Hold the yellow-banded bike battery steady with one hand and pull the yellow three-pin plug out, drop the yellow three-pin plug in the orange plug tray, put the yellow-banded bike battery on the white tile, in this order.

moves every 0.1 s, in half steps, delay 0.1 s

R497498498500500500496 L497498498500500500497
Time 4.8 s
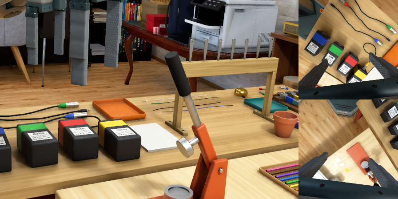C518 R480554445500600500529500596128e428522387 L436575552500600500529500596128e391545613

R498502508502496497500 L502500501498502499500
R500508523502492492491e499490502 L507504504498504496494
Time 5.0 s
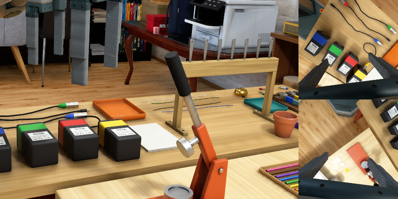C518 R480554445500600500529500596124e428522387 L436575552500600500529500596125e391545613

R503518546507482485500e498484499 L516510512495510492500e486532501
R506526569508474479491e496476500 L525516517493514489493e479544499
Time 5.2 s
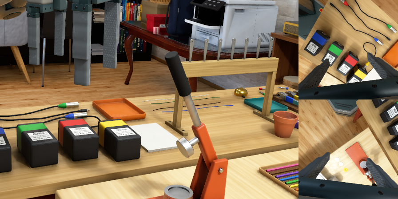C518 R480555447502600501526499597115e428522387 L437576553501600499530501595119e391546613

R507534586511468474500e500490504 L533522522489520487500e471552501
R510540597512464472491e503508511 L541526525487522483492e465554500
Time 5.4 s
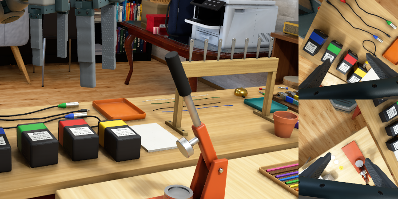C518 R481558453508600503519496598106e428520386 L439577554504600497534502594112e390549613

R510542599513464470500 L545528527485524482500e461552500
R509544601513462470491 L546530528485524482493e454548503
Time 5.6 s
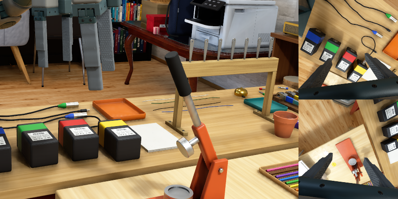C518 R482562463517598508506491599097e428520388 L444580557509599491542505591104e385556614

R509542601514462469500 L546532528486524480500e455540501
R507542602514462469491 L545534527486524480492e455534501
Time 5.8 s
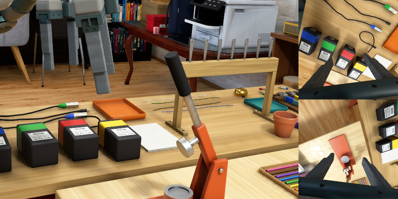C518 R483566471523596514494487599088e429523389 L448583559512598486548507587097e382560614

R508544600514462469500 L543534526486524480500e459536499
R508546600514462469491 L543534526486524480493e463540496
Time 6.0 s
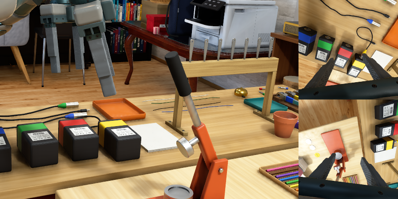C518 R484568477528594518486485598079e429525390 L451585561516597482553507585089e380561614

R508546600514462469500 L543536526486524480500
R505546601514462469491 L541538525486526480492
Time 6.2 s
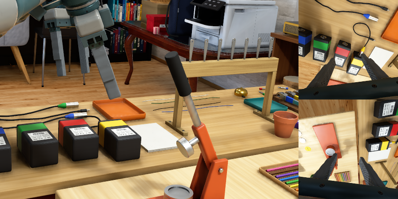C518 R485572485534591525474484595070e429529392 L454588563519595477559508580082e377564614

R506548599512462468500 L539538524486526480500
R504548598512462468491 L538538523486524480493
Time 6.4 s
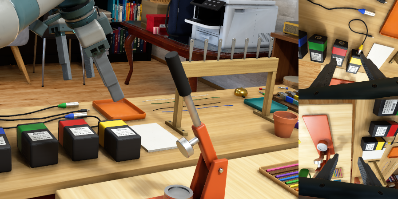C518 R486576493538587532463483591061e429534394 L458591565522593471565508575074e374568613

R502550597511462469500 L534542521486524480500
R503552595513462470491 L535544519486524480492
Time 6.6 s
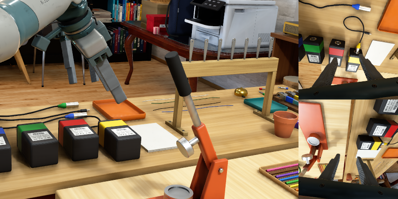C518 R486580502542582539452484586052e429539396 L461594567524591466571507570067e373572612

R505554594514464469500e493564531 L534544518486524480500
R503556593514464469491 L532544517485524482493
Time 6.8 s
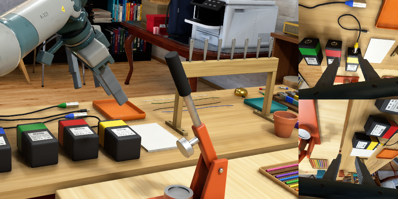C518 R487585509544578546442486580043e429544398 L464598568526588461576506565059e371575611

R502558590514462469500 L530546516485524482500
R501560587514462469490 L526546515485524482494
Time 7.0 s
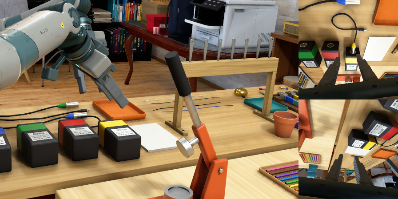C518 R487589517545572553433488573034e429549401 L467602570528585455580505559052e370578609

R501562580513464470500 L522542513487522483500
R500560574512466472500 L517536510490518485500
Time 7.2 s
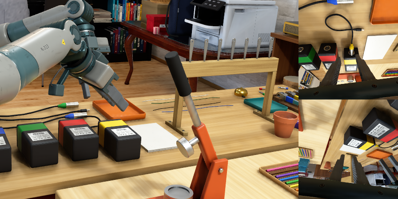C518 R488596526544565562423492563024e427557405 L469607571528581448585503552046e370582607

R500550558510472476500 L512530507493514489500
R498538543507478481500 L508520502495510490500
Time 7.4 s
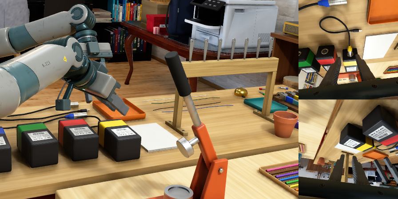C518 R488601531543560568417496556024e426561407 L471610572529578445588501548046e370584606

R499524525505486487500 L504512500
R498512511
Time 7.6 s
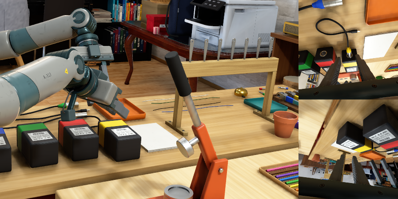C518 R488603534542557570415499553024e425563408 L471611572529577443589500546046e371585606

R498504503
L497498501500500500500
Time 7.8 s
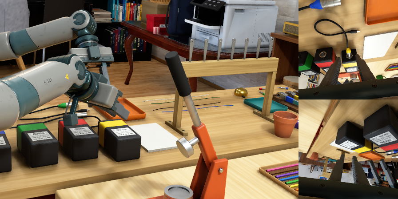C518 R488604535542556571414500551024e425564409 L472612572530577443589500546046e370586606

hold
hold
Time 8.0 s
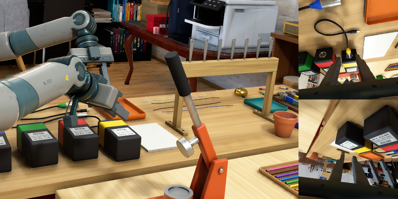C518 R488604535542556572414500551024e425564409 L472612572529577443589500546046e370586606

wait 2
R495496497 L497496498
R494494499 L497494498
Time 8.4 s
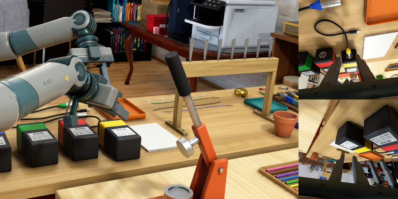C518 R488604535542556571414500551024e425564409 L472612573529577443589500546046e370586606

hold
hold
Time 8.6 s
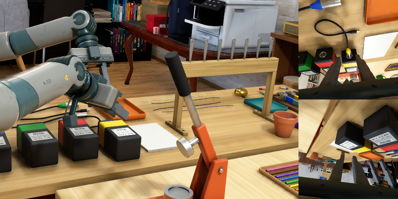C518 R488604535542556571414500551024e425564408 L471611573529577443589500546046e370585606

hold
R497500498 L498498496
R498516499 L500506493
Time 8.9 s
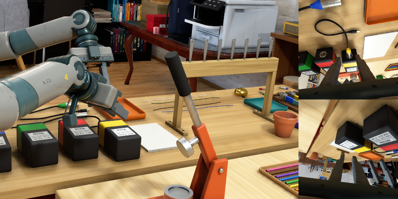C518 R487604535542556571414500551024e425564408 L471611572529577443589500546046e370585606

R500534500e495514513 L503514488
R502548501e492520514 L509528482
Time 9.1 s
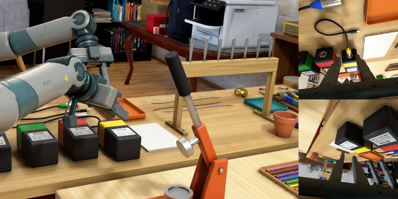C518 R488605535542556571414500551024e425565408 L472612572529577443589500546046e370586606

R500550500 L513538475500502500500
R498544499 L515544472
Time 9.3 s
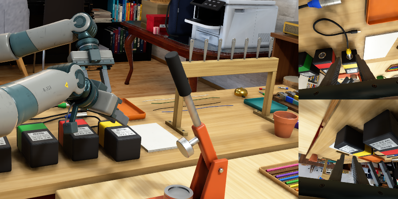C518 R488609535542556571414500551024e424566409 L472614571529577443589500546046e371586605

R497536498 L513544470
R496530500 L512540472
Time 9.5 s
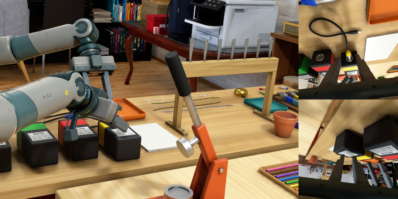C518 R488613535542556571414500551024e423568410 L474618568529577443589500545046e372587604

R496526500 L510534476
R497530498 L508528479
